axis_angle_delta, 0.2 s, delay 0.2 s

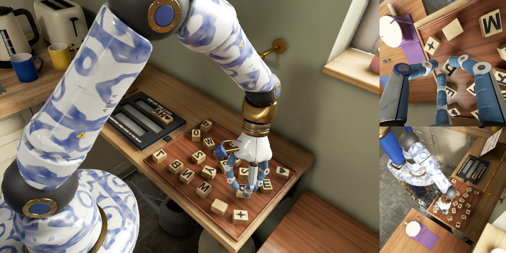R 422 -196 67, -25 -21 -94, 72 61 -33, 25, tips 0 -18 144, 21 9 146, -20 9 146. Base. Camera 20 -359 605, 57 51 -65, 69 -72 4

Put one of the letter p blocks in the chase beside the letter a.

position: 0.0 0.0 0.7; rotation: 0.47 0.88 0.08 0.1; gripper: 1.1; thumb: 0.0 0.0 0.0; index: -0.8 -0.2 -0.3; middle: 0.8 -0.2 -0.3
base: 0.0 0.0 0.0
